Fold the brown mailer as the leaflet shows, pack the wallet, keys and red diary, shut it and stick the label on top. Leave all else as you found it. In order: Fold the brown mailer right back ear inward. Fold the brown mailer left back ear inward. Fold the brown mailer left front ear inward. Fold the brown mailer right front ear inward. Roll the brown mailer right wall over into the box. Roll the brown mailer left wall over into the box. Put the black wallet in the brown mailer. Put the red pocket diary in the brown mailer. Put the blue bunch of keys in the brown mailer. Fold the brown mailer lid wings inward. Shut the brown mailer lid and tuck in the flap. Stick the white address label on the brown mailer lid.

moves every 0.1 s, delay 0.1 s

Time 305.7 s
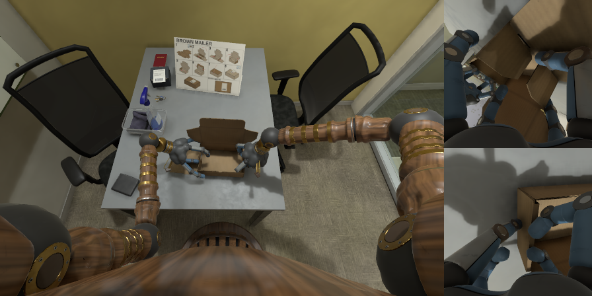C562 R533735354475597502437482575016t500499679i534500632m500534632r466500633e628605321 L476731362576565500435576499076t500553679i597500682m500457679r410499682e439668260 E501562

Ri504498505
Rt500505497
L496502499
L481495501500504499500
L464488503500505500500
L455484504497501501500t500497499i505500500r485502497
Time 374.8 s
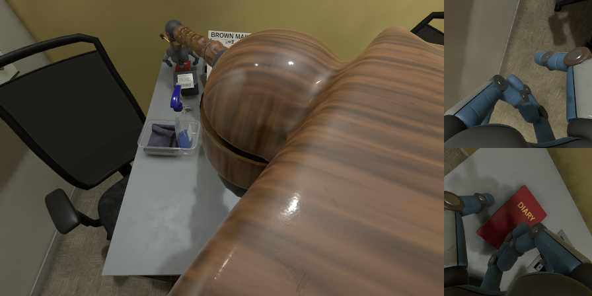C554 R447661521493587549599500512116t500432679i475500613m500568679r514500654e509588399 L352664221452585522545502589107t500552679i474500613m500426679r514500654e463671185 E434554

R500508501
R500504500
hold
hold
Rm499499500
Rt500511500m499502500
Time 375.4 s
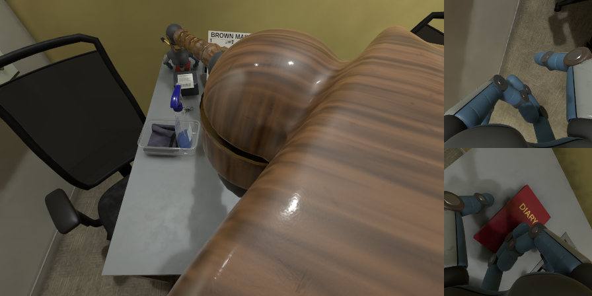C554 R446664522494587549599500512116t500432679i475500613m500568679r514500654e505589398 L352664221452585522545502589107t500552679i474500613m500426679r514500654e463671185 E434554

Rt500503503m500502500
Rt500503503m500496501
Rt500503503m500496502
Rt500504503
Rt500504503
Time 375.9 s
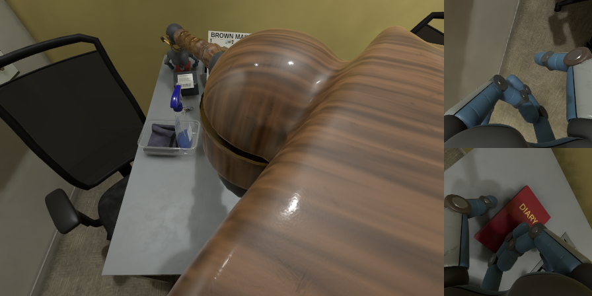C554 R446664522493587549599501513107t500439683i475500613m500565680r514500654e505589398 L352664222452585522545502589107t500552679i474500613m500426679r514500654e463671185 E434554

Rt500504502
Rt500508501
hold
hold
hold
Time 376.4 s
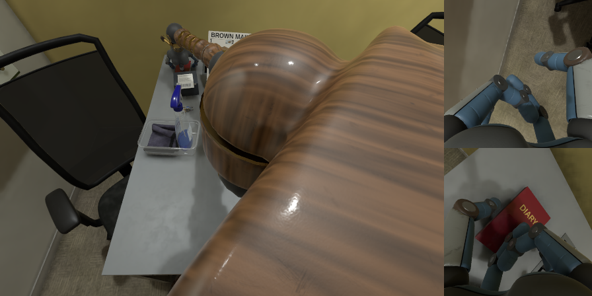C554 R446663522492587549599502513099t500446685i475500613m500565681r514500654e506589398 L352664222452585522545502589107t500552679i474500613m500426679r514500654e463671185 E434554

hold
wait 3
R503496497
R503489495
R502480494t500502500 L501499499
R502473493
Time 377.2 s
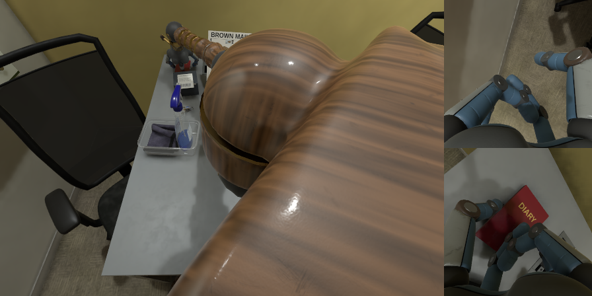C554 R447661520493587549599501512097t500449685i475500613m500565681r514500654e508589398 L352664221452585522545502589107t500552679i474500613m500426679r514500654e463671185 E434554

R502469492e512489503
R502468491e512487504
R501468490e510489503
R502469491e508489503
R501480494
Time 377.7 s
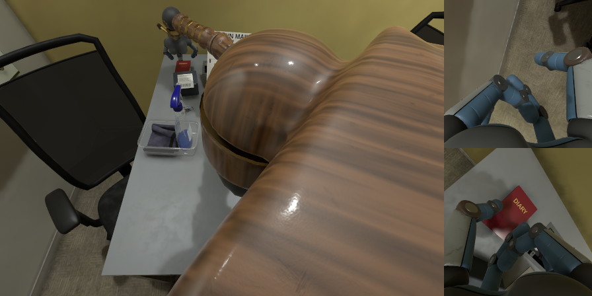C554 R447643516493587550599500513095t500450685i475500613m500565681r514500654e518583400 L352664221452585522545502589107t500552679i474500613m500426679r514500654e463671185 E434554

hold
R500499499
hold
Rt500495498m500501499
hold
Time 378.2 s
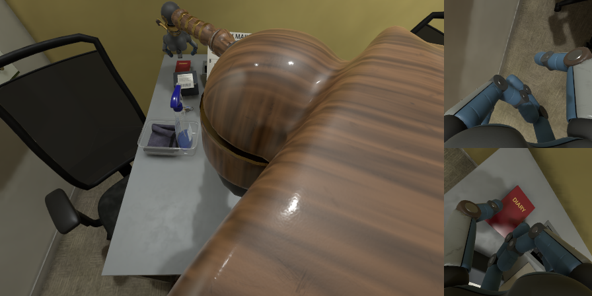C554 R447642516493587549599500512096t500450685i475500613m500565681r514500654e518582400 L352664221452585522545502589107t500552679i474500613m500426679r514500654e463671185 E434554

Rt500495498m500500499
Rt500495498m500500499
Rt500495498
Rt500495498
Rt500494498
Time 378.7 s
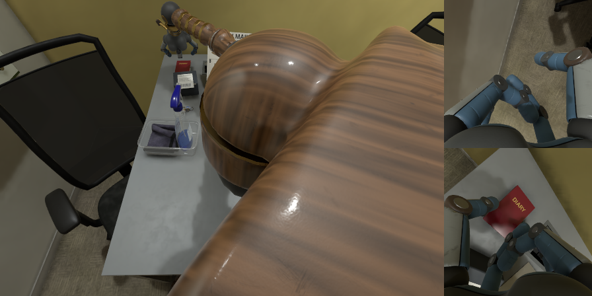C554 R447642516493587549599500512105t500441682i475500613m500565679r514500654e518582400 L352664221452585522545502589107t500552679i474500613m500426679r514500654e463671185 E434554

Rt500495498
Rt500497498
hold
hold
hold
R500514503
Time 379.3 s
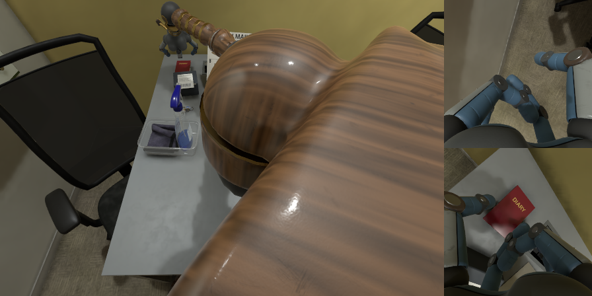C554 R447642516493587549599500512110t500435679i475500613m500565679r514500654e518582400 L352664221452585522545502589107t500552679i474500613m500426679r514500654e463671185 E434554

R499530507
R499537508
R499533507501501500500
R500525505
R500518502
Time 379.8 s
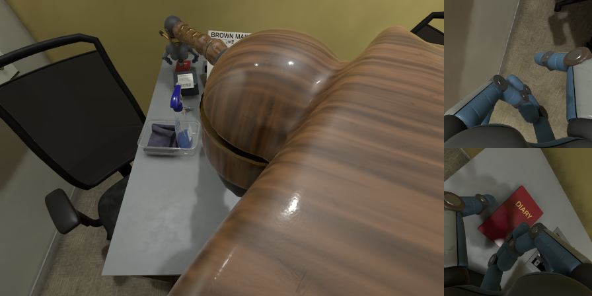C554 R447657520494587549599500512110t500435679i475500613m500565679r514500654e511587399 L352664221452585522545502589107t500552679i474500613m500426679r514500654e463671185 E434554

R500512502
R500510501
R501506500
hold
hold
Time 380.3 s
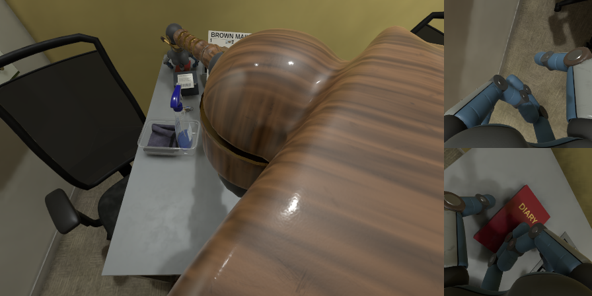C554 R447664521494587550599500512110t500435679i475500613m500565679r514500654e505590398 L352664221452585522545502589107t500552679i474500613m500426679r514500654e463671185 E434554

hold
Rt500510500m500493500
Rt500503503m500496502
Rt500503503m500496502
Rt500504503m500496501
Rt500505502m499496501
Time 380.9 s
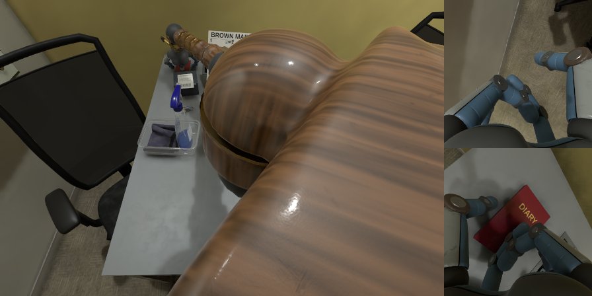C554 R447664521494587550599500512102t500440681i475500613m500561680r514500654e506590398 L352664221452585522545502589107t500552679i474500613m500426679r514500654e463671185 E434554

Rt500505502m499496501
Rt500505502m500496501
Rt500506501m500496501
Rt500508500m500496501
Rt500506500m500496501
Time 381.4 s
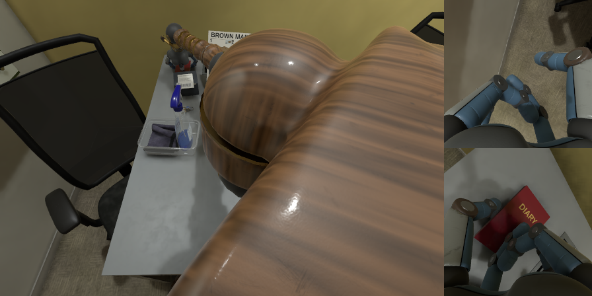C554 R446663522493586550599501512089t500447684i475500613m500555682r514500654e506590398 L352664222452585522545502589107t500552679i474500613m500426679r514500654e463671185 E434554

Rm500496501
Rm500496501
hold
Rm499495501
Rm499495500
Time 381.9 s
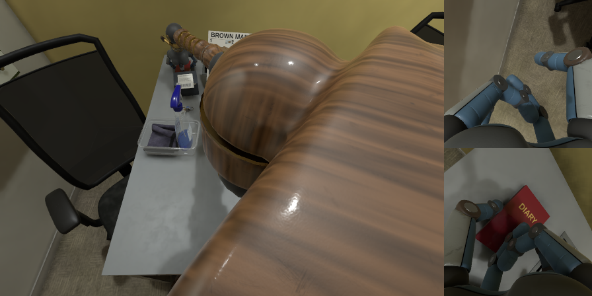C554 R446663522494586550599501512083t500450685i475500613m501552684r514500654e506590398 L352664222452585522545502589107t500552679i474500613m500426679r514500654e463671185 E434554

Rm498495500
hold
hold
R501495497e500495502
R501488496
R501479494t500504499
